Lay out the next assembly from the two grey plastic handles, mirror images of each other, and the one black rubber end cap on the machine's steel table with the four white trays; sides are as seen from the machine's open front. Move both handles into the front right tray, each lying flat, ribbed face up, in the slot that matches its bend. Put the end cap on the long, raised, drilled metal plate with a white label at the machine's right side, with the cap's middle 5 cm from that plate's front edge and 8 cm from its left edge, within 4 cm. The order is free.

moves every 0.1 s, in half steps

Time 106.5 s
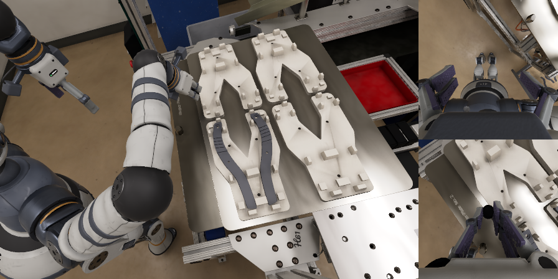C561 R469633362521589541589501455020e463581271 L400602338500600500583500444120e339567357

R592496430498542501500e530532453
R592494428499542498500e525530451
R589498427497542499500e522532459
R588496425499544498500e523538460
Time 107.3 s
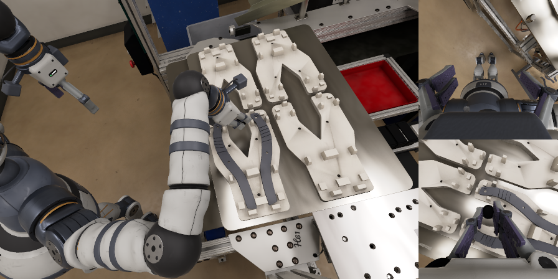C561 R503630332539589524550501413020e472595253 L400602338500600500583500444120e339566356

R578496416497542499500e506522472
R577494414499544498500e506524474
R576494411499544498500e505522474
R572496408499544498500e504518477
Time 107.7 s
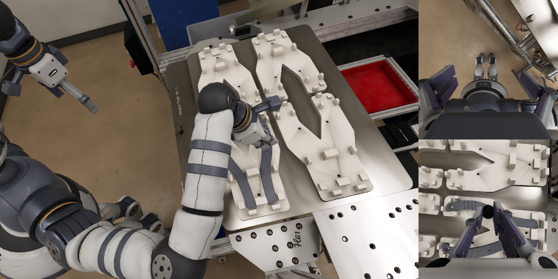C561 R518629315544589512523501403020e473599247 L400602338500600500583500444120e339566356

R570494407497544499500
R567490405499546498500
R565490404499546498500
R562490403499548498500
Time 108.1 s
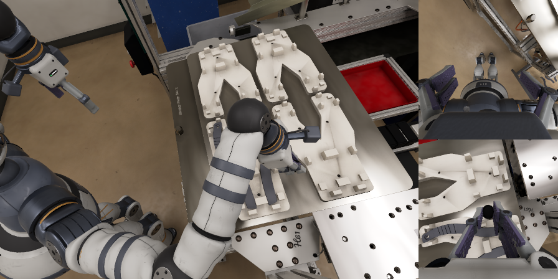C561 R530628298545589500496501400020e473601243 L400602338500600500583500444120e339566357

R560490404497548499500
R559490400497548499500
R556492399497548499500
R555496397498550496500
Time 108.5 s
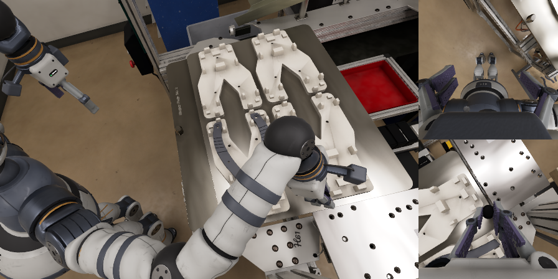C561 R543626276541590484461501408020e472600244 L400602338500600500583500444120e339566357

R553500396498554496500
R549504402497552497500
R536518429497538499500
R520532459497522499500
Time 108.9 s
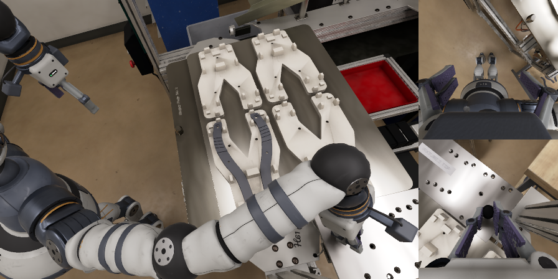C561 R552628258534590471433501425020e473599252 L400602338500600500583500444120e339566356

R510532483497508499500
R503522492
hold
hold
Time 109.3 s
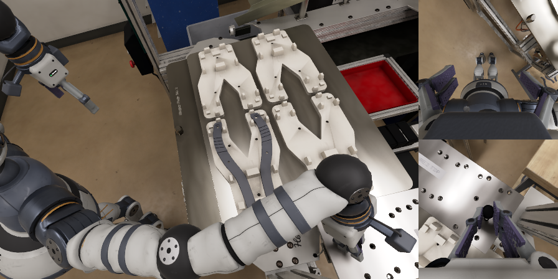C561 R553632256533589468431500428020e474601251 L400602338500600500583500444120e339566357

hold
R501502502500500500532
hold
R500500500
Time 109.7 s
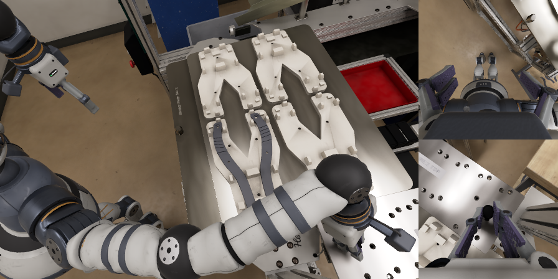C561 R553633256533589469431500428020e474601251 L400602338500600500583500444120e339566357

hold
hold
hold
hold
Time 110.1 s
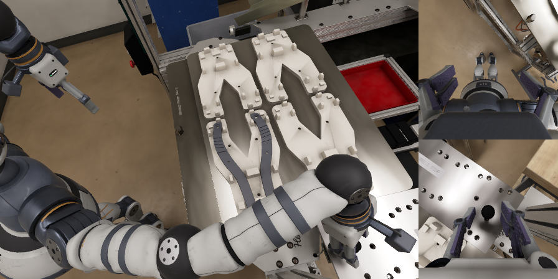C561 R553632256533589469431500428052e474601251 L400602338500600500583500444120e339566357

hold
R497486503
R490460508
R483442522
R474440537
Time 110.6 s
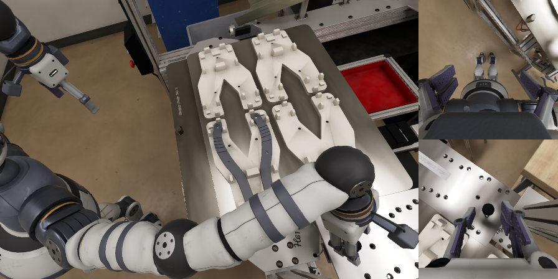C561 R552628257533589469431500428052e473598254 L400602338500600500583500444120e339566356

R468448554
R462458570
R462470572e494486526
R471480555
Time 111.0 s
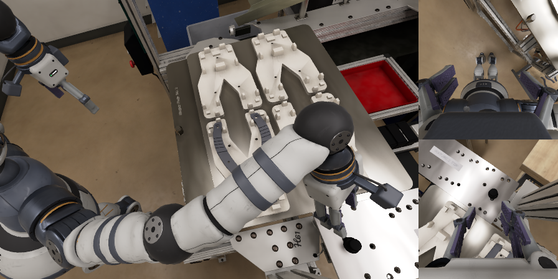C561 R545617270534589468431500428052e471593259 L400602338500600500583500444120e339566356

R483490533
hold
R497500503
hold
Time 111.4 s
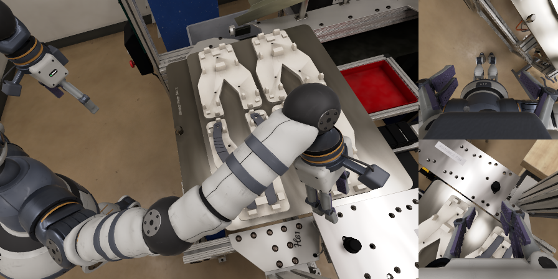C561 R543615274533589468431500428052e470592261 L400602338500600500583500444120e339567356

hold
hold
hold
hold
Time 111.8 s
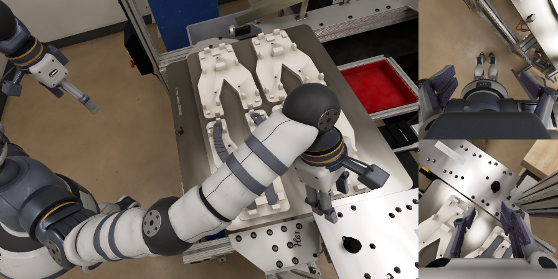C561 R543616274533589469431500428052e471592261 L400602338500600500583500444120e339567357

hold
hold
hold
hold
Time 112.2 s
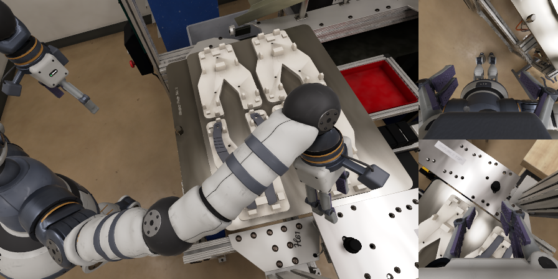C561 R543616274533589469431500428052e471592261 L400602338500600500583500444120e339567357

done
